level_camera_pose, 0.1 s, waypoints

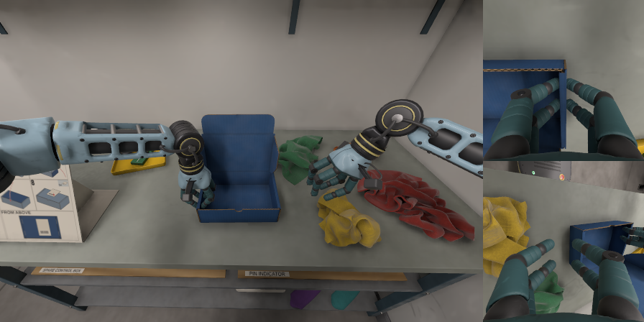R 203 363 311, -43 90 -1, -90 -43 -1, 24, tips 18 -20 131, 19 20 131, -19 20 131, -19 -20 131. L -125 450 342, 0 100 1, -100 0 1, 3, tips 18 9 130, 19 -10 130, -19 -10 131, -19 9 130. Base. Camera 1328, 0 65 76, 100 0 0
R551591328457590499410457499024t500500500i500500500m500500500r500500500 L469612336500600501400500501003t500500500i500500500m500500500r500500500 B500500500

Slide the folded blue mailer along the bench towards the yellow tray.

R550591328457590499410457499023i500501500r500499500 L468613335500600501400500502000t500478487i500532478m500535477r500467477 B511496501
